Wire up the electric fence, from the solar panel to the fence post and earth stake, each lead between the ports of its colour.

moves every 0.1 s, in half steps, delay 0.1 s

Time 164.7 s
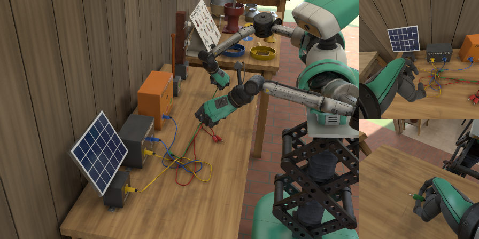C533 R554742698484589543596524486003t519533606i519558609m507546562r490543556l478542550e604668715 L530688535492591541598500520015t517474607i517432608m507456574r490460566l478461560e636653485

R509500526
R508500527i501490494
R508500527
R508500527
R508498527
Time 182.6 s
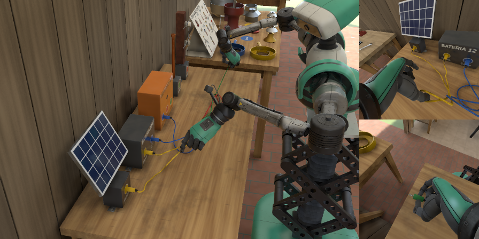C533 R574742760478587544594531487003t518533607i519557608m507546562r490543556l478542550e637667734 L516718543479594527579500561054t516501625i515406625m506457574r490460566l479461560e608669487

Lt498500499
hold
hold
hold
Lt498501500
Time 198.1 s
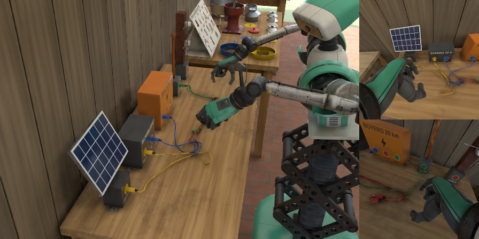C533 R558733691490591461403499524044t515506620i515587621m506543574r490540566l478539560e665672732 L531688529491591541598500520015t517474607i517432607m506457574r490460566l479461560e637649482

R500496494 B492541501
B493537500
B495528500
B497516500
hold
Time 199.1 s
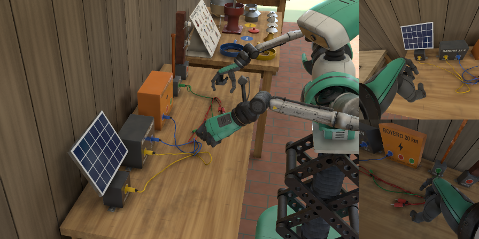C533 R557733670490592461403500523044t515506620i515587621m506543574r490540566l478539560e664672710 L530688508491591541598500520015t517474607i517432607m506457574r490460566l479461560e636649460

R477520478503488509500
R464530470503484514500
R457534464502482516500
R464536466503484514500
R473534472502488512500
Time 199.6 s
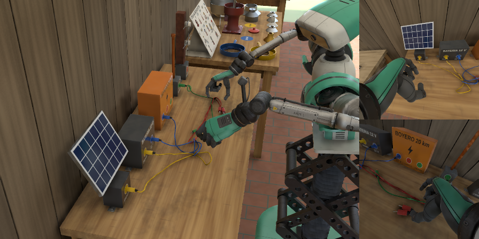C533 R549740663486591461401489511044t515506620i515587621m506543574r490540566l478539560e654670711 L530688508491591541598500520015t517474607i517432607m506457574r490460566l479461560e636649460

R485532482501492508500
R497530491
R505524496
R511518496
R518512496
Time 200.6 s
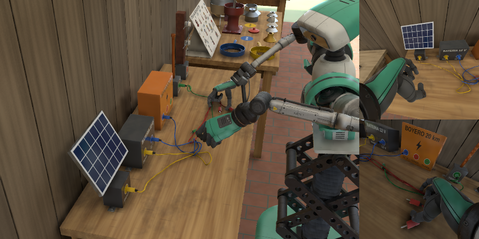C533 R552749658483591462401484506043t516507620i515587621m506543574r490540566l478539560e651674710 L530688508491591541598500520015t517474607i517432607m506457574r490460566l479461560e636649460

R515508499499500496500t499506490i500492488
R504508499500500494500t500510487i501489488
R497506499499498492500t500510489i501489492
R495504498499500492500t501509494i502490497
R496504499500500494500t500505498i501494499
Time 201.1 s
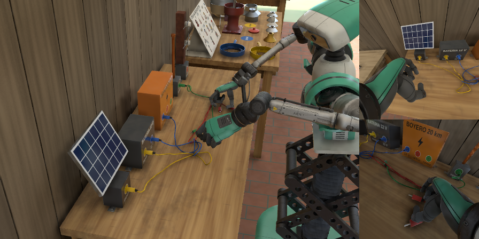C533 R554751658488591461401489506025t517519607i516574608m506543574r490540566l478539560e652673710 L530688508491591541598500520015t517474607i517432607m506457574r490460566l479461560e636649460

R497504499500500494500i501495500
R497504499499500492500i500497500e491504499
R497506497499500492500t500501500
R497506497500500494500t501503500
R495502498500500494500t501504500
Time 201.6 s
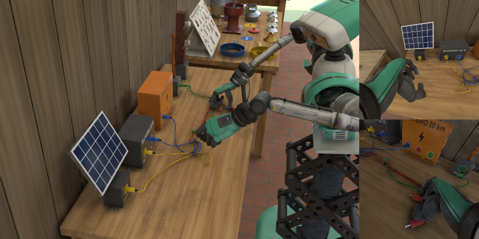C533 R554752657494592460400497506017t517523606i517567607m506543574r490540566l478539560e649673710 L530688508491591541598500520015t517474607i517432607m506457574r490460566l479461560e637649460

R497504499t500501500i500498500
R500504500499500498500t500504498i501494498m500500498r500501498l501500498
R500508500499500498500t499500500i500499500m500501500r500501500l501500500
R500510500t500504499i500497499m500501499r500500499l500500499
R500512500t500500501i499503501m500500502r500500501l500500501
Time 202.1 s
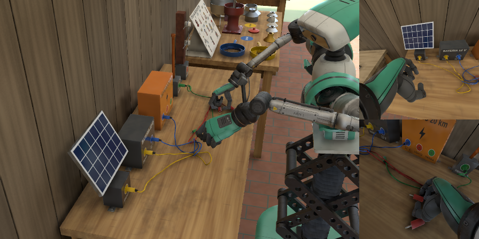C533 R553754657498592460400500506012t517527606i518564607m506543573r490541565l479539559e647673710 L530688508491591541598500520015t517474607i517432607m506457574r490460566l479461560e636649460

R500512500
R500508500r500500501
hold
Rt500504501i501496500
hold
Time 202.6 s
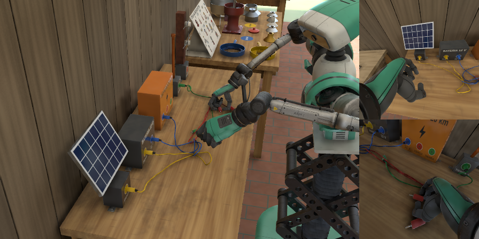C533 R553755657497592460400500506011t518528605i517566607m506543574r490540566l479539560e646674710 L530688508491591541598500520015t517474607i517432607m506457574r490460566l479461560e636649460

Ri501496500
Ri500495500
Rt499502501
Rt499502501i500495501
Rt499503500i500495500
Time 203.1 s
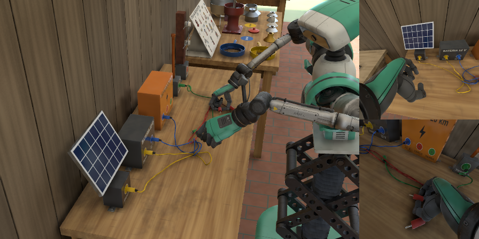C533 R553755657497592460400500506005t518532606i518561608m506543574r490540566l479539560e646674710 L530688508491591541598500520015t517474607i517432607m506457574r490460566l479461560e636649460

Rt499499500i500499500
Rt500504498i501495497m500501499r500500499l500500499
Rt501509496i502491495m500500497r500500497l500500497
Rt501513494i503487493m500500497
Rt501512495i502488494m500500497r500500497l501500497
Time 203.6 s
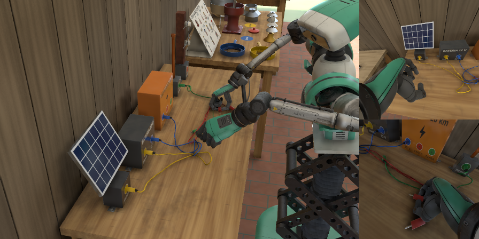C533 R553755657497592460400499506002t518534605i519559607m506543572r490540564l479539558e646674710 L530688508491591541598500520015t517474607i517432607m506457574r490460566l479461560e636649460

Rm500500497r500500497l501501498
Rm500500497l501501498
Rm500500497r500500497l500500498
Ri502488494m500500497l500500498
Rm500500497r500501497l500500498
R503506501
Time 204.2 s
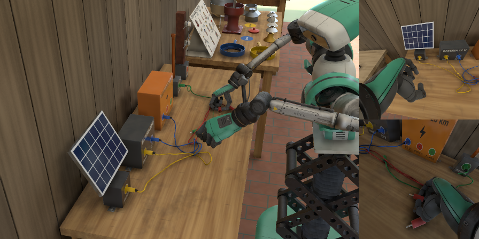C533 R553755657497592460400499506001t518534605i518558607m506543567r490540560l479540554e646674710 L530688508491591541598500520015t517474607i517432607m506457574r490460566l479461560e636649460

R503498501t501512495m500500497r500501498l500501498
R503486501
R500472500t501512494m500501498r499501498
R500460500t501508496i502491496l500501499
R500460500t500505498i501494498m500502499
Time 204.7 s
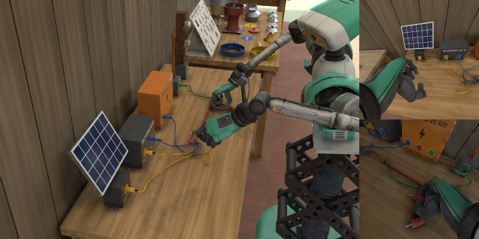C533 R553752657498592460400500506002t518534606i518558608m506544563r490541557l478541552e648673710 L529688508491591541598500520015t517474607i517432607m506457574r490460566l479461560e636649460

R501466497i501494497r500502499
R500476500
hold
hold
hold
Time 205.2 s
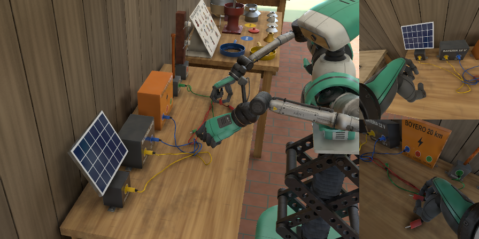C533 R553744657497592460400500506003t518534606i518558608m506545562r490543556l478542551e650672710 L530688508491591541598500520015t517474607i517432607m506457574r490460566l479461560e636649460

hold
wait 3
R490494495501514497500
R479486488501528496500
R470480481500542494500t501506497i502493496
R464476477498552494500i501493497
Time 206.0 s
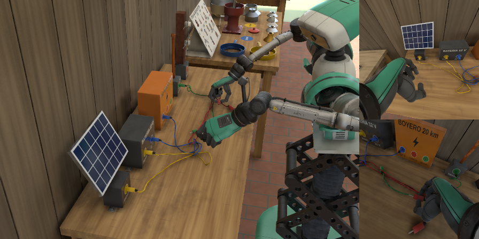C533 R550743656494592461402502520003t517534606i518558608m506545562r490544556l478542551e648672710 L530688508491591541598500520015t517474607i517432607m506457574r490460566l479461560e636649460

R456474473498560494500i501493496
R453474470497564492500t501508497i501492496e411486477
R452480468495566493500t501509496i502490495e401484468
R451484471495566493500t501510495i502489494
R451490471494566494500t501511494i502488493
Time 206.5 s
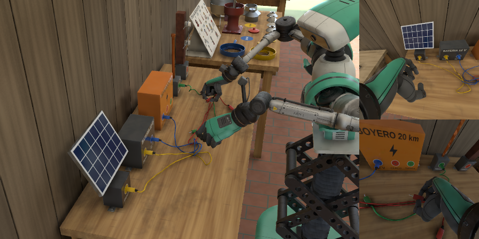C533 R538737649479592466429509569003t518534606i518558608m506545562r490544556l478542551e629669706 L530688508491591541598500520015t517474607i517432607m506457574r490460566l479461560e636649460

R453496470494566494500t501513494
R455504469492564495500i503488493
R452510468492564496500i503487493
R452514468492566496500
R453518470491564499500
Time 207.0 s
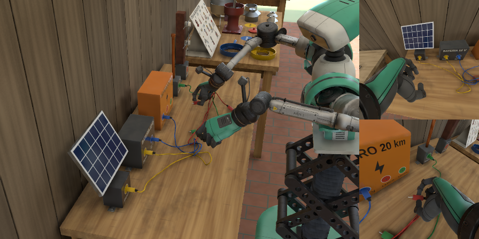C533 R524738641466591477481517597002t516534606i524557608m506545562r490544556l478542551e604671690 L530688508491591541598500520015t517474607i517432607m506457574r490460566l479461560e636649460

R456520473492560501500
R458520477492554501500
R459518485494540500500
R460514495496524501500
R463510503
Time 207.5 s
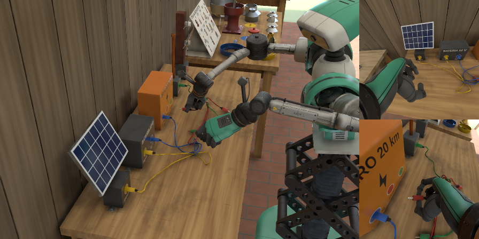C533 R512743636459591489528524593002t515534607i524557608m506545562r490544556l478542551e590677669 L530688508491591541598500520015t517474607i517432607m506457574r490460566l479461560e636649460

R467506508501504502500
R481502505t503510495i496491495
Rt503506497i496494497
R500500500
hold
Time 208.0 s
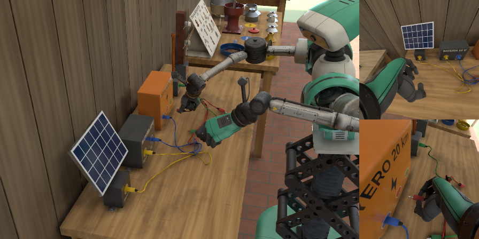C533 R507744637458590491531524592003t516534607i518558609m506545562r490544556l478542551e587679663 L530688508491591541598500520015t517474607i517432607m506457574r490460566l479461560e636649460

hold
hold
hold
R486500503499504498500
R472500506499506498500
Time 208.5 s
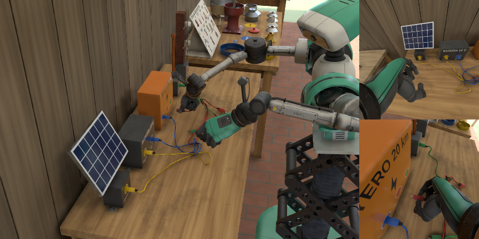C533 R506744637458590491531524592003t517534607i519558609m506545562r490544556l478542551e587679663 L530688508491591541598500520015t517474607i517432607m506457574r490460566l479461560e636649460

R470502505499506498500
R474500503500506500500
R478500504
R484498504
R488498502
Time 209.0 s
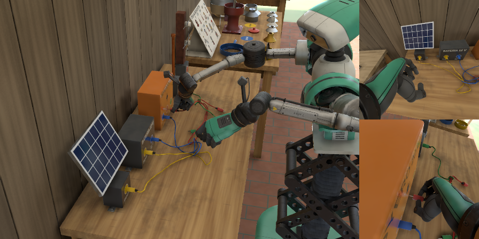C533 R499745638459591492535524590003t517534607i519558609m506545562r490544556l478542551e585680655 L530688508491591541598500520015t517474607i517432607m506457574r490460566l479461560e636649460

R488498502500502500500
hold
Rt501508497i501492496
Rt501509496i501491495
Rt502510495i502490494
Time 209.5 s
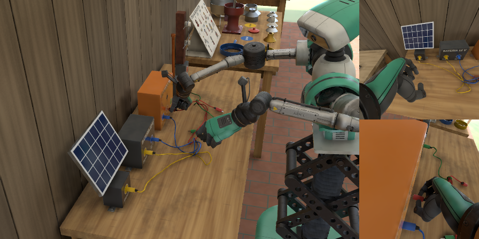C533 R498745639459591493536524590003t517534607i518558609m506545562r490544556l478542551e584680652 L530688508491591541598500520015t517474607i517432607m506457574r490460566l479461560e636649460

Rt502512494i502489493
Rt502513494i502488493
Rt502514493i503487492
hold
Rt503516491i504484491
Rt504523485i505478484m500499501r500499501
R498500501t505525483i506476482
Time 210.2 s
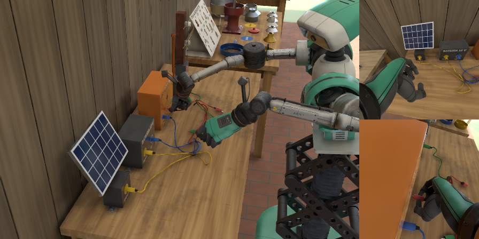C533 R498745639459591493536524590002t517534606i518557608m506545562r490544556l478542551e584680652 L530688508491591541598500520015t517474607i517432607m506457574r490460566l479461560e636649460

hold
Rt504526483r500501500
Rr500501499
R496500501
R487498500500504500500
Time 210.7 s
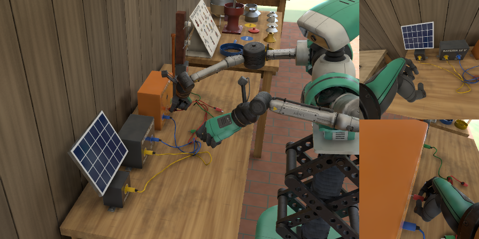C533 R497745639459591493536524590001t516535607i518557608m506544563r490543556l478542551e584680652 L530688508491591541598500520015t517474607i517432607m506457574r490460566l479461560e636649460

R481498500501508502500
R475496502501510502500
R474496503501510502500
R481496500
R485496501
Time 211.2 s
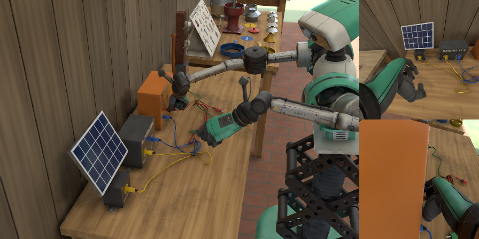C533 R494745639459591496543524587000t512537606i518559608m506544563r490543556l478542551e583681641 L530688508491591541598500520015t517474607i517432607m506457574r490460566l479461560e636649460

R485496501500500500500
hold
hold
hold
R492498501501492502500
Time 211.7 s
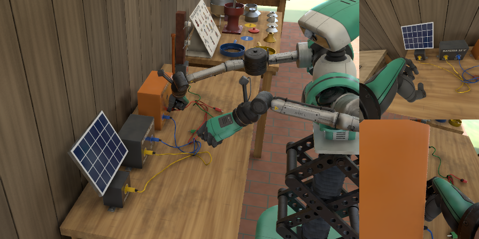C533 R494745639459591496544524587000t511538605i518560609m506544563r490543556l478542551e583681638 L530688508491591541598500520015t517474607i517432607m506457574r490460566l479461560e636649460

R497500503500488500500
R499502504500488500500
R501502502500488500500
R501502502
Rt508523484
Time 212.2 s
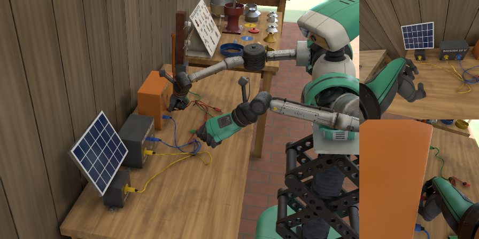C533 R495745639458591493536524590000t513537606i518559608m506544563r490543556l478542551e583680648 L530688508491591541598500520015t517474607i517432607m506457574r490460566l479461560e636649460

Rt506516490i504481488m500500502r500499502l500499501
Rt505502498i501496496m500500506r500499504l501499503
Rt503491501i499508499m500501508r500496507l501497506
Rt503490502i498510500m500500506r500498508l501498507
Rt503489502i499511500l500499506
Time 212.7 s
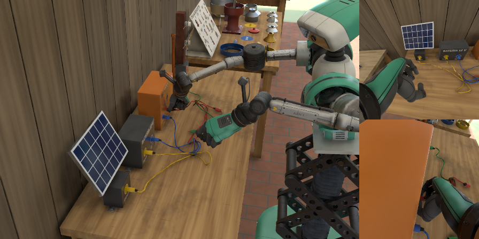C533 R495745640458591492536524590006t516532606i518562607m506545570r490540561l479539555e583680649 L530688508491591541598500520015t517474607i517432607m506457574r490460566l479461560e636649460

Rt501495500i499505500m500500502l500500504
Rt500499499i500501500m500500502l500500503
R504498501i500498500m500500503r500500501
R518488498
R533476497i500499500m500499502
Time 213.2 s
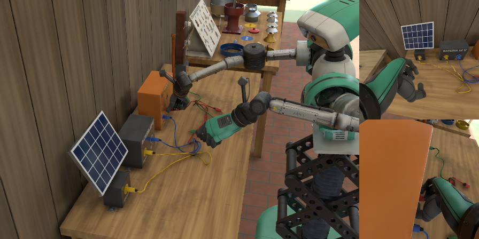C533 R495744640459591492536524590016t517525607i517569607m506544573r490540566l479539561e584680649 L530688508491591541598500520015t517474607i517432607m506457574r490460566l479461560e636649460

R547468496499500498500l500500499
R554464496
R547468496
R537474497
R520486497
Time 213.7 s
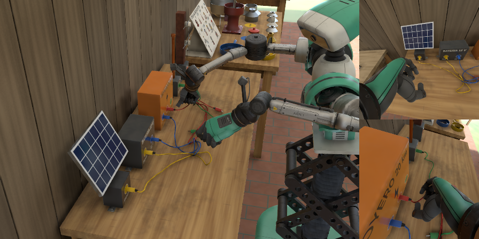C533 R507736639459591492535524590015t517526606i517568608m506544575r490540566l478539560e587675663 L530688508491591542598500520015t517474607i517432607m506457574r490460566l479461560e636649460

hold
R500500500
hold
hold
R506496504494512500500
R511494507485526501500
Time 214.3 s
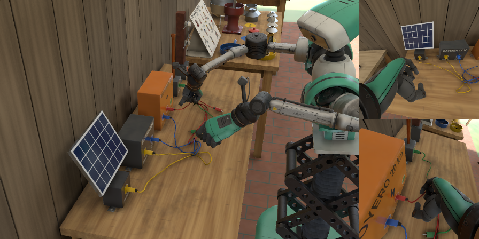C533 R509735638459591492536524590015t517526606i517568608m506544575r490540566l478539560e588674666 L530688508491591541598500520015t517474607i517432607m506457574r490460566l479461560e636649460

R515492512478538504500
R518490515474548505500
R522488513476558509500
R526488512480564509500
R526488512486566507500
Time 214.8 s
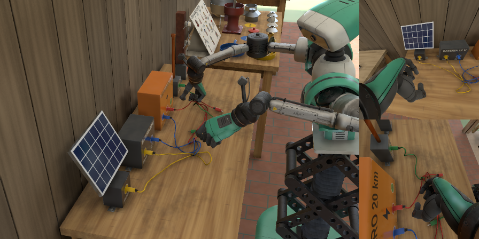C533 R514732642450587494568543560015t517526606i517568608m506544575r490540566l478539560e590676670 L530688508491591541598500520015t517474607i517432607m506457574r490460566l479461560e636649460

R524488513491566505500
R524490513495568504500
R522492513497568503500
R521494512499568503500e500490500
R519494510499568503500e499482498
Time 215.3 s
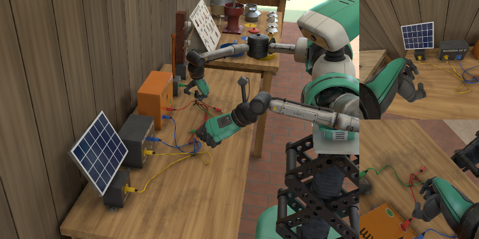C533 R520729646451585521587549507015t517526606i517568608m506544575r490540566l478539560e591677672 L530688508491591541598500520015t517474607i517432607m506457574r490460566l479461560e636649460

R519494512500568500500e499490496
R519498512499568498500
R517504513499568496500
R516504514498568494500
R516506515497568492500
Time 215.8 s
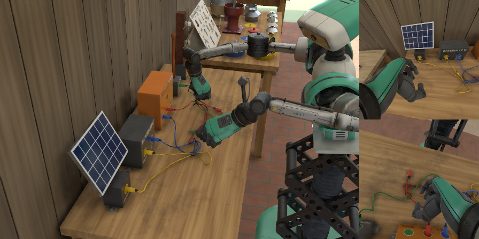C533 R526728650475585546575547453015t517526606i517568608m506544575r490540566l478539560e591676671 L530688508491591541598500520015t517474607i517432607m506457574r490460566l479461560e636649460

R516508515495568493500
R517510517493568492500
R515512518490566491500
R516514520490566491500
R516516520488566491500
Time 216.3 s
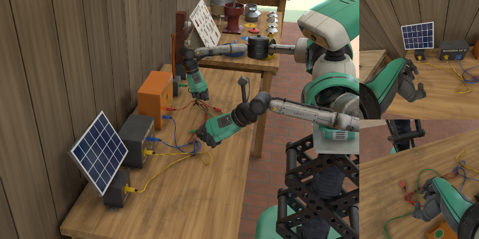C533 R531731655513588545535539415015t517526606i517568608m506544575r490540566l478539560e592679673 L530688508491591541598500520015t517474607i517432607m506457574r490460566l479461560e636649460

R516516520484566491500
R516516522480564492500
R517518524474562492500
R517518524470560494500
R516518522469554496500
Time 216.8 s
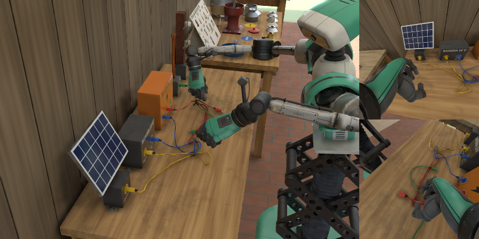C533 R537736659539591512482521404015t517526606i517568608m506544575r490540566l478539560e600685683 L530688508491591542598500520015t517474607i517432607m506457574r490460566l479461560e636649460

R515514518470546498500
R512512515475536501500
R510508511482526502500
R506504504490514502500
R503502501
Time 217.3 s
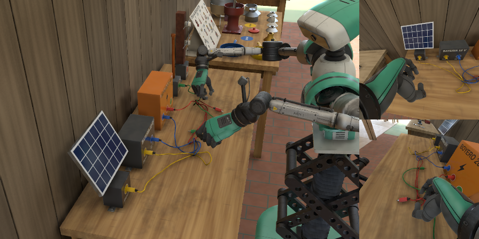C533 R541739662538590479449501414015t517526606i517568608m506543575r490540566l478539560e613692693 L530688508491591541598500520015t517474607i517432607m506457574r490460566l479461560e636649460

hold
hold
hold
R505506496500490500500
R509512490500482500500
R515518484500474500500
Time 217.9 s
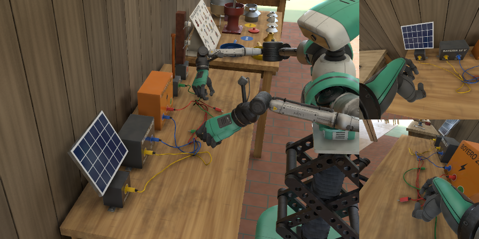C533 R541740661539590479453500412015t517526606i517568608m506543575r490540566l478539560e614692693 L530688508491591541598500520015t517474607i517432607m506457574r490460566l479461560e636649460

R520522484500470500500
R521524482500466500500
R523524481500464500500
R523524481500464500500
R522526484502468499500
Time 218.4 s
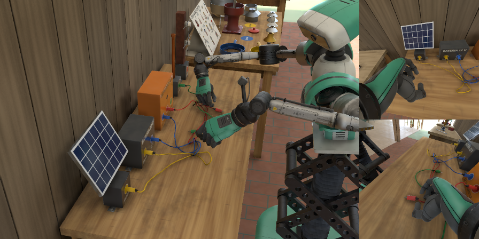C533 R547746657543590491481500402015t517526606i517568608m506543575r490540566l478539560e609694689 L530688508491591541598500520015t517474607i517432607m506457574r490460566l479461560e636649460

R518528485502474499500
R516530490500482500500
R512532493500490500500
R508528499500496500500
R503516501
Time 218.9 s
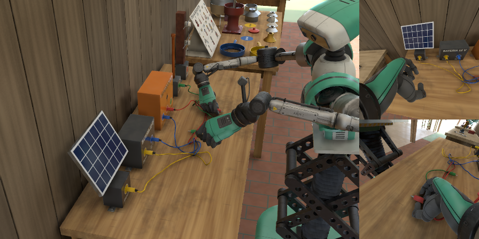C533 R551754655544590500499500400015t517526606i517568608m506543575r490540566l478539560e607697686 L530688508491591541598500520015t517474607i517432607m506457574r490460566l479461560e636649460

R500506500
hold
Rt500502500i500498500
Rt500505501i500496501
hold
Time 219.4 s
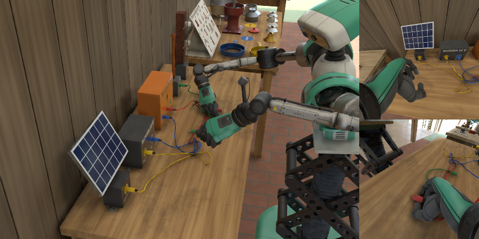C533 R551755655544590500499500400014t518526606i517567607m506543575r490540566l478539560e607698685 L530688508491591541598500520015t517474607i517432607m506457574r490460566l479461560e636649460

Rt500504500i501496500
Rt499500500i500495500
Rt499497500i501495500
Ri500496500
Ri501496500
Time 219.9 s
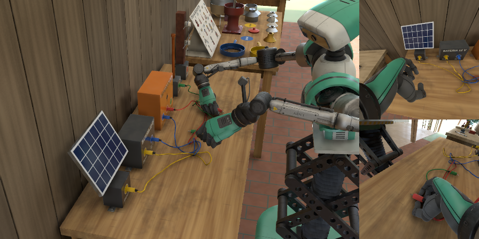C533 R551755654544590499499500400009t518529606i518561607m506543575r490540566l478539560e607698685 L530688508491591541598500520015t517474607i517432607m506457574r490460566l479461560e636649460

Ri500496501
Ri500496501
Ri500496501
Ri500495500
hold
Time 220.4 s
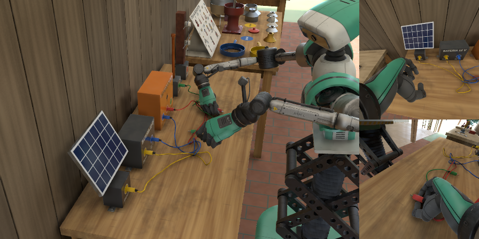C533 R551755654544590499499500400007t518527606i519556608m506543575r490540566l478539560e607698685 L530688508491591542598500520015t517474607i517432607m506457574r490460566l479461560e636649460

Ri500498500
Rt500504499i501496498m500500499r500500499l500500499
Rt500509497i501492495m500500497r500500497l501500497
Rt500513495i502489493
Rt500512495i502488493m500500497r500500497
